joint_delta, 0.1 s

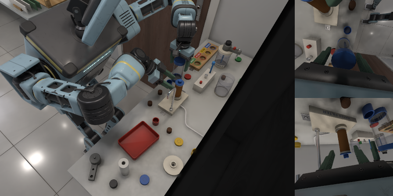R joints 136 -1 -97 111 -133 74 -87, 469 159 125, 69 40 -60, -50 87 -1, 60. L joints -21 118 62 121 107 -86 136, 428 301 106, 0 0 -100, -99 14 0, 78. Torso joints 346. Base. Camera 728 -444 821, -34 52 -78, 82 57 2

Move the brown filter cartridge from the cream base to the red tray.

R494496494491494494499500 L509502503496510492498500 B500500500
